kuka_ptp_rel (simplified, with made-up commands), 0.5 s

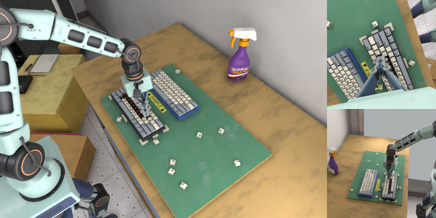R joints -41 24 -36 112 9 50 101, 456 49 1031, -1 -12 -99, -98 17 -1, 0. Torso joints 419. Base. Camera 243 -511 1754, 30 56 -77, 83 -55 -8

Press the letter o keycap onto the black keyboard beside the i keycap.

PTP_REL {A1 -0.08, A2 -1.64, A3 -0.44, A4 -0.23, A5 -0.57, A6 1.25, A7 0.00}
SET_torso({t1 1.0})
